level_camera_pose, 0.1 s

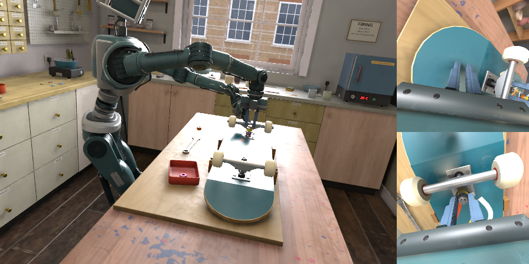R 264 365 1237, 0 100 0, 98 0 -21, 23. L 294 421 1374, 47 72 -51, -2 -56 -83, 12. Base. Camera 492, 3 32 95, 100 -10 0
R566591559500600500598500479023 L574605594547572449498444417012 B500500500

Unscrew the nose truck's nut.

R566591559500600500598500479000
